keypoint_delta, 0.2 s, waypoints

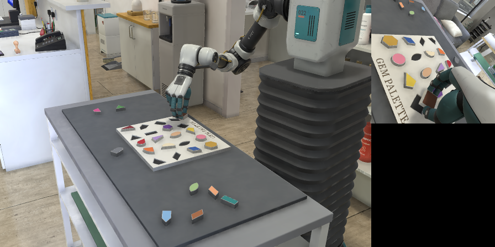R -15 553 1323, 0 100 -1, -47 -1 -88, 27, tips 15 25 124, 24 67 125, 6 66 125, -10 42 56, -22 42 51. Base. Camera 1426, 0 41 91, 100 0 0

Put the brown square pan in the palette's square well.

R503511497493500489506501515t501513496i499493499m500493498r500499501l500500500 B500500500
